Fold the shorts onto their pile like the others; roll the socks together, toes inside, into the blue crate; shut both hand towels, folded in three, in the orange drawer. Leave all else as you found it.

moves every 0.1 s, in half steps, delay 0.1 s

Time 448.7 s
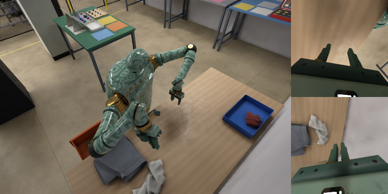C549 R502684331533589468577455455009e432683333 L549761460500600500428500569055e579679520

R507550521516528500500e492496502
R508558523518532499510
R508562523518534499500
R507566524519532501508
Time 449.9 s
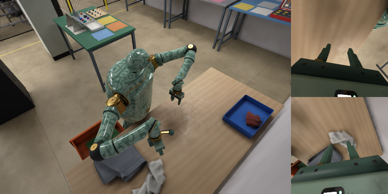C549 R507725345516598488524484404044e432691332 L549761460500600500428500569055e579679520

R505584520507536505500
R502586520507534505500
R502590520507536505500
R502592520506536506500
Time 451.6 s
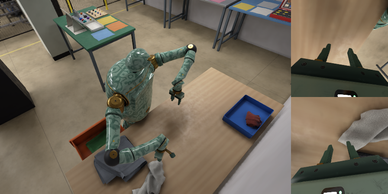C549 R510779356499600497456497410044e445707331 L549761460500600500428500569055e579679520

R499516498
R497522499
R497528499498500501500
R498532497
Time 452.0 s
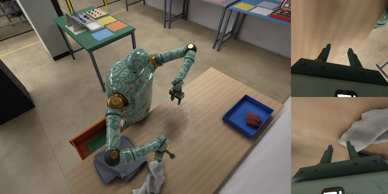C549 R509783355499600497456497410044e445709332 L549761460500600500428500569055e579679520

R496534498
R496532498
R497528499498500501500
R499524498
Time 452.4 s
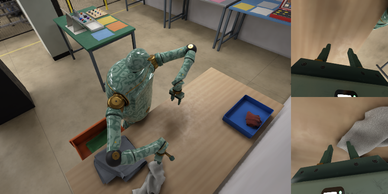C549 R509790354498600496456496410044e446712332 L549761460500600500428500569055e579679520

R499518498
R497514499
hold
hold
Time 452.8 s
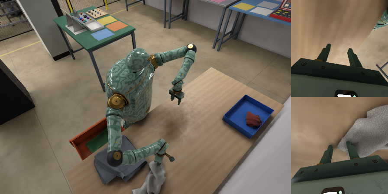C549 R509793354498600495456494410044e447713333 L549761460500600500428500569055e579679520

hold
hold
hold
R496510498502500499495
R497510495502500499489
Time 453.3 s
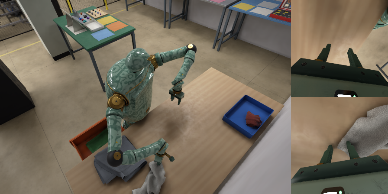C549 R509793354498600494456494410044e447713333 L549761460500600500428500569055e579679520

R495510496
R496510498504500500494
R495510496
R495510496503500501494
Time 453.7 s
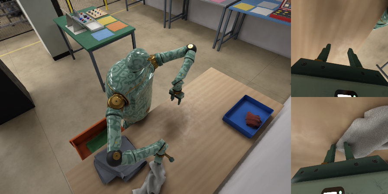C549 R508793353498600494456494410028e446713332 L549761460500600500428500569055e579679520

R495510496
R495510496502500499494
R494510494
R495510496503500501495
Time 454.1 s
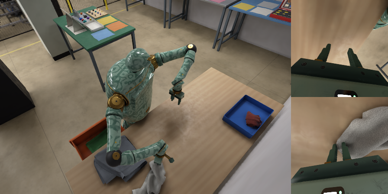C549 R508793352498600494456494410016e446713332 L549761460500600500428500569055e579679520

R494510494
R494510494503500501496
R493510492
R494510494
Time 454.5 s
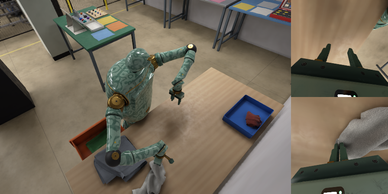C549 R507793351498600495456495410005e445713332 L549761460500600500428500569055e579679520

R493510492
R493510492
hold
R495510496
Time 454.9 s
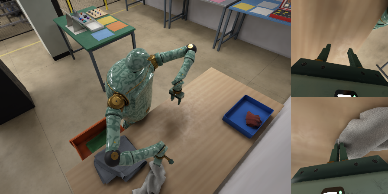C549 R507793350498600496456495410005e444713332 L549761460500600500428500569055e579679520

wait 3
R495502496498500501500
R495494496497498502500
R498480497495496503495
R500466500492494502500
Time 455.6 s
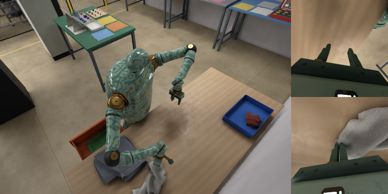C549 R507792350497600494457494410005e444712332 L549761460500600500428500569055e579679520

R500454500490494503500
R500450500489494504500
R500448500489492504500
R500450500489492504500
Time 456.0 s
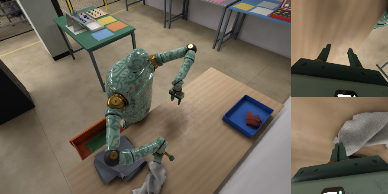C549 R507783350496599488461487409003e445709332 L549761460500600500428500569055e579679520

R502454499490492503500
R502460499490494503500
R500468500493496504500
R500478500495498503500
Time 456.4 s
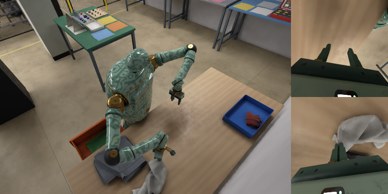C549 R507773349494598480466479408003e446705331 L549761460500600500428500569055e579679520

hold
hold
R498500501500498500500
hold
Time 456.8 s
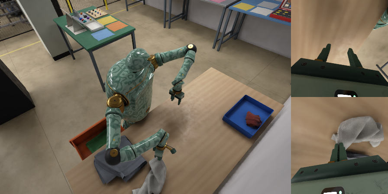C549 R507771349493597478467477408003e447703331 L549761460500600500428500569055e579679520

hold
R503488498499502498500
R509476495500504496500
R512460493499508491500
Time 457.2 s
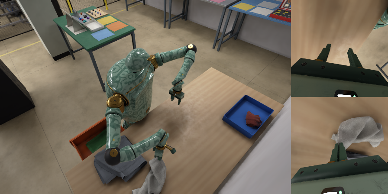C549 R507770349494597478467477408003e447703331 L549761460500600500428500569055e579679520

R516450491500510488500
R521438488499512487500
R524430489498512485500
R526428492500514484500
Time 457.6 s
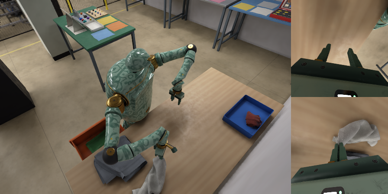C549 R511759347500598478459480411003e445699331 L549761460500600500428500569055e579679520

R525428495500514484500
R526428497500514484500
R525430499500514484500
R524430502500514484500
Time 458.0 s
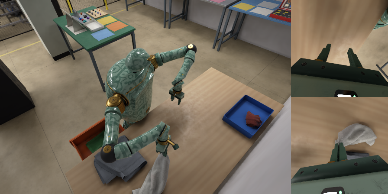C549 R516744346510597477449485415003e444693331 L549761460500600500428500569055e579679520

R523430503500514484500
R522430506500514484500
R521432509499514482500
R520432511500514484500
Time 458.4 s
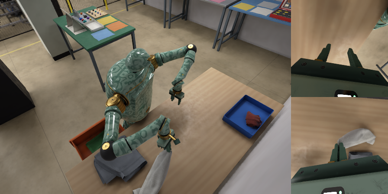C549 R521729347519595476439492421003e446687332 L549761460500600500428500569055e579679520

R520432514503514485500
R519430517506514483500
R518428520508514482500
R519428526508514482500
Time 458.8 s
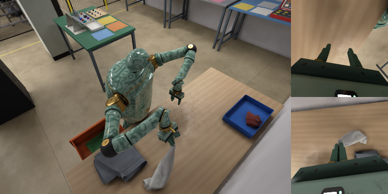C549 R526714349528593475431502428003e448681333 L549761460500600500428500569055e579679520

R523428528508514482500
R524430530508514482500
R522430531509514483500
R524432534507512484500
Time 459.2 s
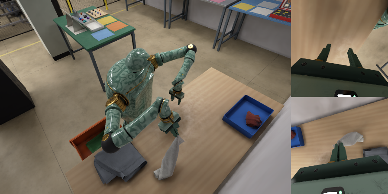C549 R531699355538590477425516436003e450673335 L549761460500600500428500569055e579679520

R525432536506512483500
R526436538508514482500
R525440539508514482500
R526444541508514482500
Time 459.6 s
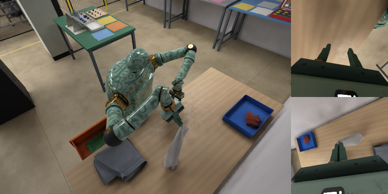C549 R536684363546586478421528445003e455665339 L549761460500600500428500569055e579679520

R527446542508514482500
R528452544509512483500
R529458546510508485500
R529460550509508488500
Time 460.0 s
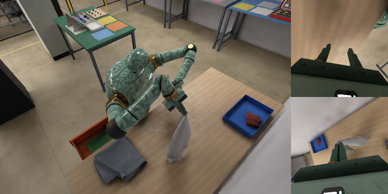C549 R542673372554581479421541455003e460658344 L549761460500600500428500569055e579679520

R529462555509508488500
R529466559509506488500
R529470562510506490500
R528474560510506490500
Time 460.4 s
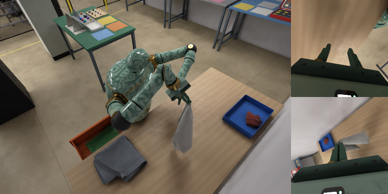C549 R549665383560578481422550463003e466651351 L549761460500600500428500569055e579679520

R526478554508506491500
R518484540505504493500
R511490528504502495500
R505496513
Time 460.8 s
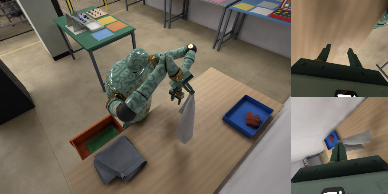C549 R554661395563576483424557469003e471646358 L549761460500600500428500569055e579679520

R500498504
hold
R498498501501500497500
hold
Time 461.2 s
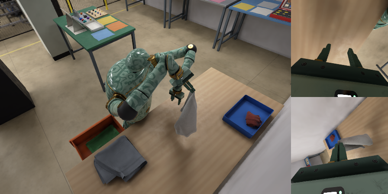C549 R555660396564575484424558470003e472646359 L549761460500600500428500569055e579679520

hold
hold
hold
hold
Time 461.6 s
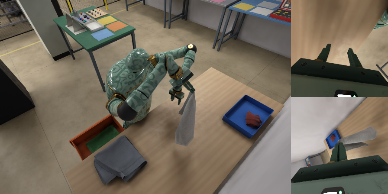C549 R555660396565575484425559470003e472646359 L549761460500600500428500569055e579679520

R500498500500502500500
hold
hold
hold
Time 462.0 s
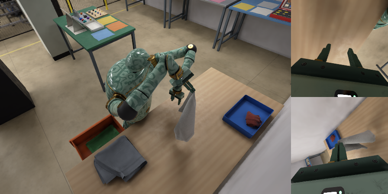C549 R555660396564575483424558470003e472646359 L549761460500600500428500569055e579679520

hold
hold
R498500501
hold
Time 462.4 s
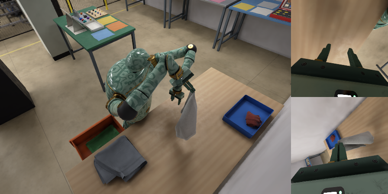C549 R555660396564575483424558470003e472646359 L549761460500600500428500569055e579679520

hold
hold
hold
hold
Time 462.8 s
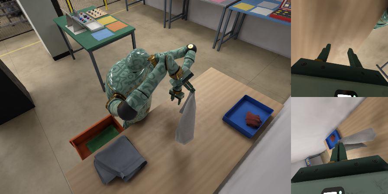C549 R555660396564575483424558470003e472646359 L549761460500600500428500569055e579679520

hold
hold
hold
hold
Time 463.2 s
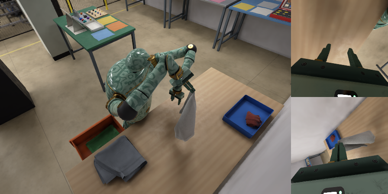C549 R555660396564575483424558470003e472646359 L549761460500600500428500569055e579679520

hold
hold
hold
hold
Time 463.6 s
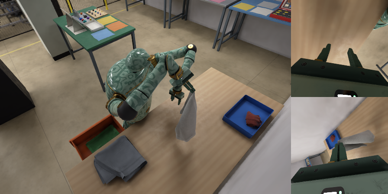C549 R555660396564575483424558470003e472646359 L549761460500600500428500569055e579679520

hold
hold
hold
hold
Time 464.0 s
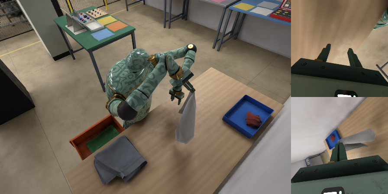C549 R555660396564575483424558470003e472646359 L549761460500600500428500569055e579679520

hold
hold
hold
hold
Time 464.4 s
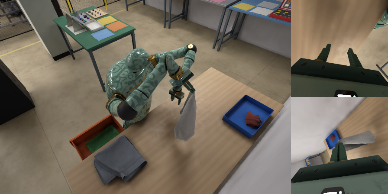C549 R555660396564575483424558470003e472646359 L549761460500600500428500569055e579679520

hold
hold
hold
hold
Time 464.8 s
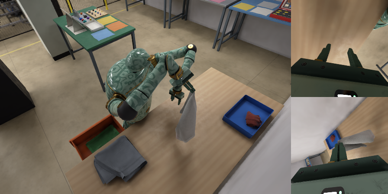C549 R555660396564575483424558470003e472646359 L549761460500600500428500569055e579679520

hold
hold
hold
hold
